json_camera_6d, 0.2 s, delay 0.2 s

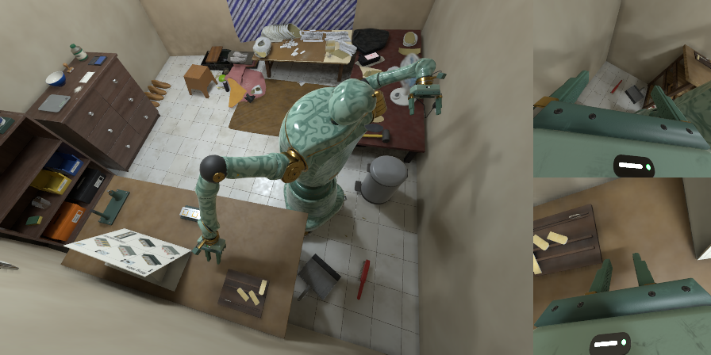R -236 368 1062, -2 87 50, -96 -16 25, 38. L 731 -301 1093, 1 100 -3, -100 1 0, 110. Base. Camera 1141, -14 -46 -87
{"right": {"position": [-0.236, 0.368, 1.062], "rotation": [-0.296, 0.475, -0.829, -0.955, -0.162, 0.248], "gripper": 0.038}, "left": {"position": [0.731, -0.301, 1.093], "rotation": [-0.004, -0.026, -1.000, -1.000, 0.009, 0.004], "gripper": 0.110}, "base": [0.000, 0.000, 0.000]}

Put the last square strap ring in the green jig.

{"right": {"position": [-0.203, 0.451, 1.014], "rotation": [-0.299, 0.470, -0.830, -0.954, -0.159, 0.253], "gripper": 0.038}, "left": {"position": [0.731, -0.301, 1.093], "rotation": [-0.004, -0.026, -1.000, -1.000, 0.009, 0.004], "gripper": 0.110}, "base": [0.000, 0.000, 0.000]}
